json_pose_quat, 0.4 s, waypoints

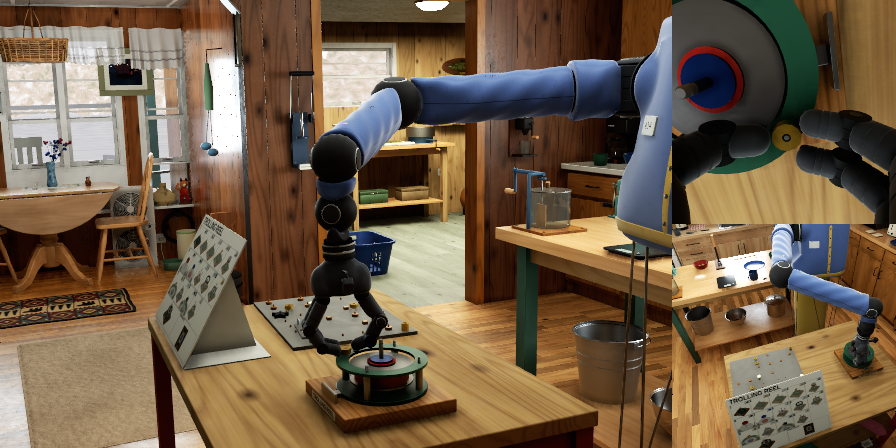R 819 69 932, -4 1 -100, 100 -3 -4, 20, tips 0 -22 158, 15 21 160, -15 21 160. Base. Camera 1014 1394 1396, -13 -98 -17, -99 14 -3
{"arm": {"position": [0.819, 0.069, 0.932], "rotation": [0.020, -0.719, -0.695, 0.012], "gripper": 0.020, "thumb": [0.000, -0.022, 0.158], "index": [0.015, 0.021, 0.160], "middle": [-0.015, 0.021, 0.160]}, "base": [0.000, 0.000, 0.000]}

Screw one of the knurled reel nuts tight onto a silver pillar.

{"arm": {"position": [0.820, 0.069, 0.933], "rotation": [0.011, -0.381, -0.924, 0.016], "gripper": 0.012, "thumb": [0.000, -0.018, 0.157], "index": [0.015, 0.017, 0.158], "middle": [-0.015, 0.017, 0.158]}}
